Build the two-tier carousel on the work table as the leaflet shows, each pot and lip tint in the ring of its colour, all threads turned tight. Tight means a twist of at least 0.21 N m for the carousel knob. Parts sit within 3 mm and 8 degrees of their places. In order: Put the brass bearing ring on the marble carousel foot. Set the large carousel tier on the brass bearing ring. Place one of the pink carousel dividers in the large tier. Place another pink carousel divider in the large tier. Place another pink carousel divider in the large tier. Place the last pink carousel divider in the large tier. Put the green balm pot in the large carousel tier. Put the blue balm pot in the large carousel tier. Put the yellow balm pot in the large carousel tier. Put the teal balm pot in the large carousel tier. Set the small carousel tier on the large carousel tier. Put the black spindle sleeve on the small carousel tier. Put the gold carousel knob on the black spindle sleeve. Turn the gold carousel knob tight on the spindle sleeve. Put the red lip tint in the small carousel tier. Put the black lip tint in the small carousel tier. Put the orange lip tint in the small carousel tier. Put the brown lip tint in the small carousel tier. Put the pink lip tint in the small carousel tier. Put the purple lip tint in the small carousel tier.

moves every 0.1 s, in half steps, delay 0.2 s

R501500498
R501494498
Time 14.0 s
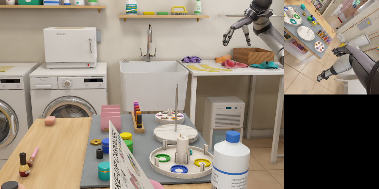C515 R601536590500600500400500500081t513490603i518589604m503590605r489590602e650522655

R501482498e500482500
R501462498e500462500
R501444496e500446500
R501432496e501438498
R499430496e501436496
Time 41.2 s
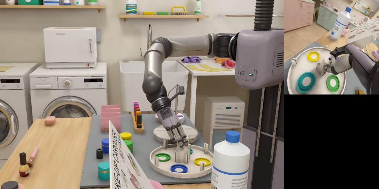C515 R532599483540591504510500400029t513518604i520560605m504560605r492534551e519539575

R503384508r500501498e499446528
R504372515500504500500
R506366521500504500500
R504366531500508500500
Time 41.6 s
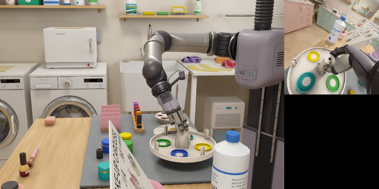C515 R532584484540591504508500400029t513518604i520560605m504560605r492534549e519531578

R503368541500510500500t502528490r500501499
R504374553500512500500e508446567
R504380567500514500500e511452578
R504392581500518500500
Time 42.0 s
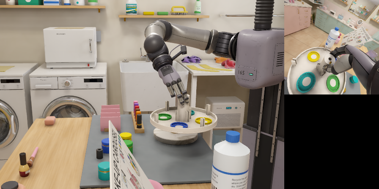C515 R532561491540591501502500400029t512519604i520560605m504560605r492535548e520520586

R504404595500520500500
R505420607500524500500
R506438618500526500500
R505456626500528500500
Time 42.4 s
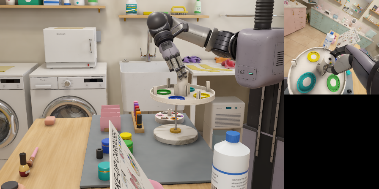C515 R532547506540592496491500400029t512519604i520560605m504560606r492535548e523514602

R504476629500530500500
R505494627500528498500
R504508615500526498500
R503520593502522500500
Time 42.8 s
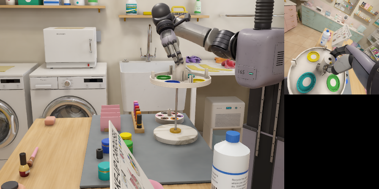C515 R532543527539591489475499403029t512519604i520560605m504560606r492535548e530518624

R502528565502516500500
R502526536
R502518516
hold
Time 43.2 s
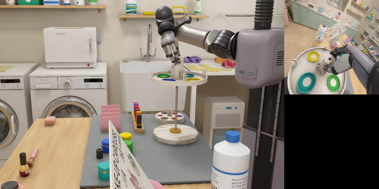C515 R532547537538592486467499406029t512519604i520560605m504560606r492535548e537526636

hold
hold
hold
hold
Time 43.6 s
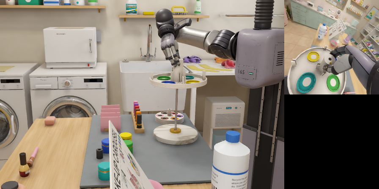C515 R532548538538591486466500406029t512519604i520560605m504560606r492535548e537527636

R502502498500500502500
R502506498502500504500
R502510498
R502512498
R502512498
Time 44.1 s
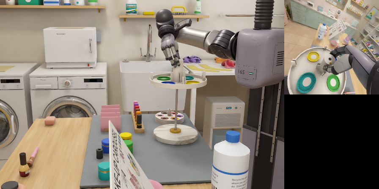C515 R532549538537592486466500406029t512519604i520560605m504560606r492535548e537527637

R502512498
R502510498
hold
hold
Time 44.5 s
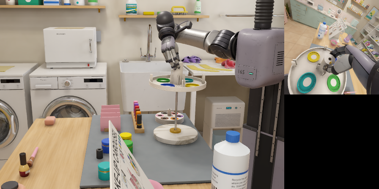C515 R532552537536592487466500406029t512519604i520560605m504560606r492535548e537528637

hold
R502500500t504528491i498484496m500484494r500501499
R502510500
R502522498
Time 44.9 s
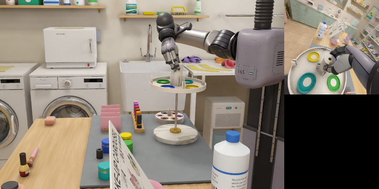C515 R532552537536592487466500406029t512518604i520560605m504560605r492536547e538528637

R502540498
R502556498
R502568500
R502578500
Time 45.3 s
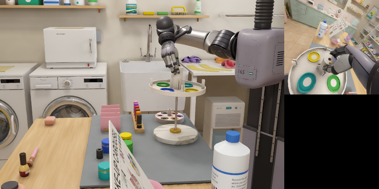C515 R532558537536592487466500406029t512518605i519559605m504559605r492536547e538530638

R502582500
R504584499
R504584499
R504584500
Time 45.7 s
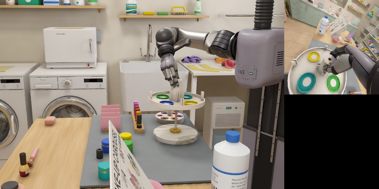C515 R532571537536592487466500406029t512518605i519560605m504559605r492536547e538533638

R504584500
R504584499
R504576499
R504566500
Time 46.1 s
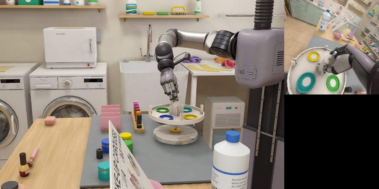C515 R532584537536592487466500406029t512518605i519560605m504559605r492536547e538534638

R504552500
R504538500
R504522498
hold
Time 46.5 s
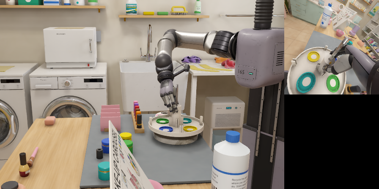C515 R532594537536592487466500406029t512518605i519560606m504559605r492536547e536535636

hold
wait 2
R502498498500498500500
Rt502522494i499489497m500489496
Rt500508499i500496499m500496499
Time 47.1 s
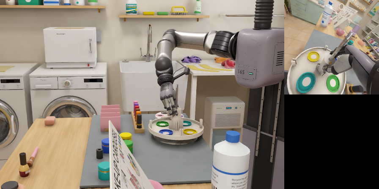C515 R532595537536592487466500406029t512518605i519560606m504559605r492536547e536535636

R502496498500498500500t500499500i500501500m500501500
Rt500498500i500502500m500502500
R500494500t500497500i500503500m500503500
R490484503t500496500i500504500m500504500
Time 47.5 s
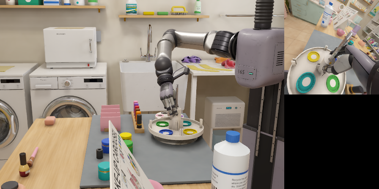C515 R532595537537592487467500405032t512516605i519561606m504560606r492536547e536535636

R475472509t501490500i500511500m500512500r500499504
R456458513500498502500i500509500m501510500r500497505
R438452517501496504500t501507500i500494500m501494500r500498508
R417464520503490510500t500512500i500489500m501488500
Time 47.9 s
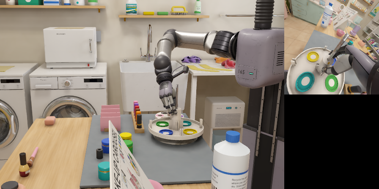C515 R530592538537592487468500405047t512509605i519568606m504568606r492536548e537535637

R397482522506482517500m500487499r500500504e482492482
R380500522505476523500t500506499i500493499
R370510522507472525500t500505499i500495499m500496499
R366516524505470527500t500502499i500498499m500499499
